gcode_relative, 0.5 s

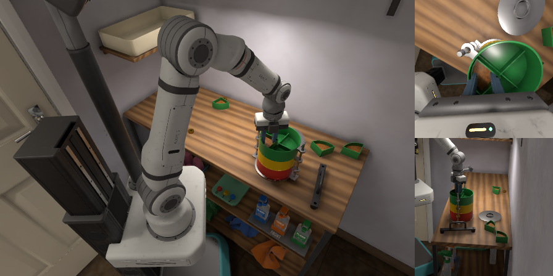R 419 257 164, 0 1 -100, 100 2 0, 29. Base. Camera 236 -379 810, -5 72 -70, 100 0 -7

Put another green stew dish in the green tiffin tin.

G91 G1 X-0.7 Y-0.2 Z0.7 A0.0 B0.0 C0.0 S19.0
